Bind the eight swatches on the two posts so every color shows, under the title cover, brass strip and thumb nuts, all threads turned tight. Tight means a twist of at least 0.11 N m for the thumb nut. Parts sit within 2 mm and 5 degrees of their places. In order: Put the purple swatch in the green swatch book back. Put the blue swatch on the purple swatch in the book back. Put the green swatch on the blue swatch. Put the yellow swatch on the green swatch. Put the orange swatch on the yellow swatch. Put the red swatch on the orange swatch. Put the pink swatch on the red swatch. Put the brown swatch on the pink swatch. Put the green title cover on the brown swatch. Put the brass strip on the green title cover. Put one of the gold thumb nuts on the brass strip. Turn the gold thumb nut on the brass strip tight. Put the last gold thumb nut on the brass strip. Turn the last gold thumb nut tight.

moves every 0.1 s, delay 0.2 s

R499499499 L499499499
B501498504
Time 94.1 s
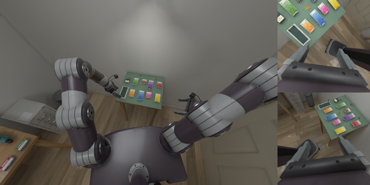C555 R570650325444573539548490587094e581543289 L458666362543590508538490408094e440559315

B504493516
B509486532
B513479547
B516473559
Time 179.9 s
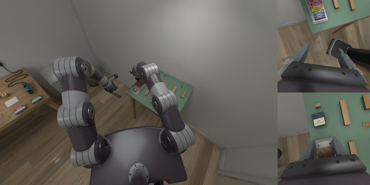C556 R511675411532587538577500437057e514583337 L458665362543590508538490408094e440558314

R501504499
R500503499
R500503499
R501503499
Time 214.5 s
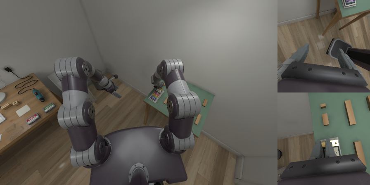C555 R552676391533585542579500438017e536570329 L458666362543590508538490408094e440559315

hold
hold
R500499499
hold
hold
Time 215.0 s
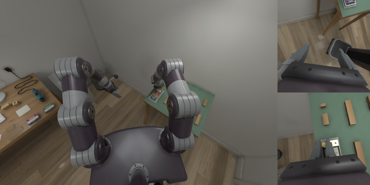C555 R552676391533585542578500438017e536570329 L458666362543590508538490408094e440559315

hold
R500499499500500500517
hold
hold
hold
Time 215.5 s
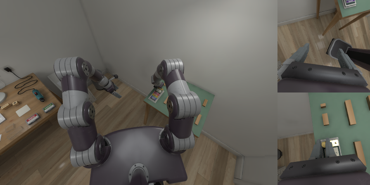C556 R552676391533585542579500438017e536570328 L458666362543590508538490408094e440559315

hold
R501500499498504503500
R501501498496510507500
R500501498495514509500
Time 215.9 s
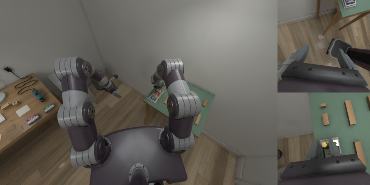C556 R552676391533585541578500438034e536570328 L458666362543590508538490408094e440558315

R500501497495515509500
R500500497495514509500
R499500497495515510500
R499500497495515510500
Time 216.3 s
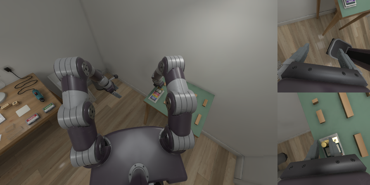C556 R552677390529591529564504423034e538568332 L458666362543590508538490408094e440558315

R499501497494515510500
R499500498494514510500
R499500498495515510500
R498500498495515510500
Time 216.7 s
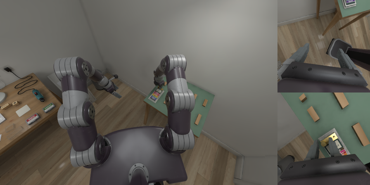C556 R551678390520597516545505411034e541569335 L458666362543590508538490408094e440558315

R498499498495515509500
R498499498494515510500
R498499499494514510500
R499499499496510507500
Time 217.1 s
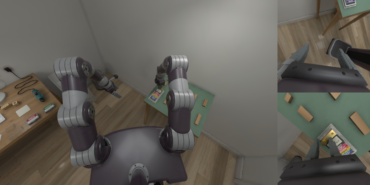C556 R550678389508600505524503403034e544571337 L458666362543590508538490408094e440558315

hold
R500499499
hold
hold
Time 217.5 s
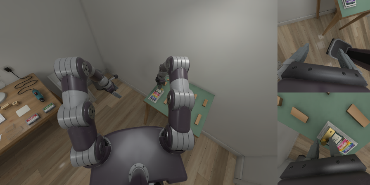C556 R550678389500600500512500401034e547573338 L458666362543590508538490408094e440558315

R500499499500479500500
R500499499500458500500
R500499499500450500500
R500499499500450500500
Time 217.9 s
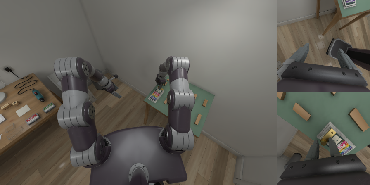C556 R550678389500600500532500405034e547573338 L458666362543590508538490408094e440558315

R500499499500449501500
R500499499500452501500
R500499498500470500500
R500499499500489500500
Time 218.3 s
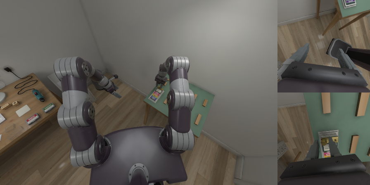C556 R550678389500600500588500452034e547573338 L458666362543590508538490408094e440558315

hold
hold
hold
R500499499501500500480
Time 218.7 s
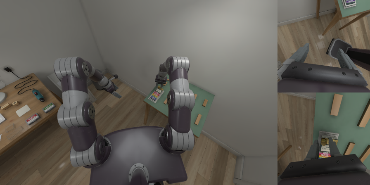C556 R550678389500600499595500469034e547573338 L458666362543590508538490408094e440558315

hold
hold
hold
R500499498500512500500
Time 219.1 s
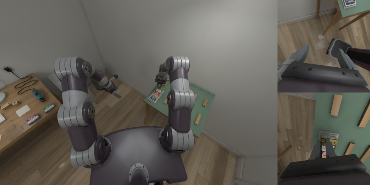C556 R550678389500600500595500469017e547573338 L458666362543590508538490408094e440558315

R500499498500534500495
R499499499500549500500
R499499499500554500500
R500499499500555500500
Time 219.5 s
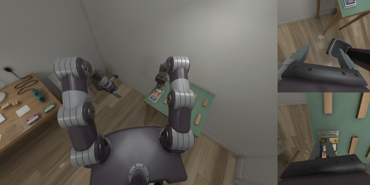C556 R550678389500600500580500440017e547573338 L458666362543590508538490408094e440558315

R500499499500554499500
R500499499500554499500
R500499499500554500500
R500499499500555500500
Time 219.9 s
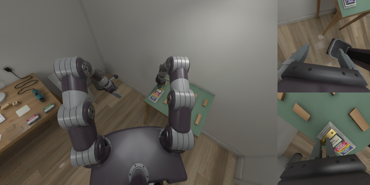C556 R550678389500600500523500403017e547573338 L458666362543590508538490408094e440558315

R500499499500554500500
R500499499500554500500
R500499499500554500500
R500499499500555500500
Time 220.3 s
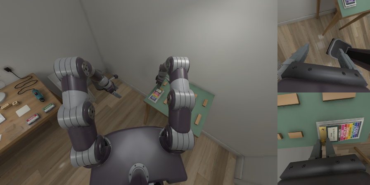C556 R550678389500600500438500421017e547573338 L458666362543590508538490408094e440558315

R500499499500555500500
R500499499501555499500
R500499499501555499500
R500499499500555500500
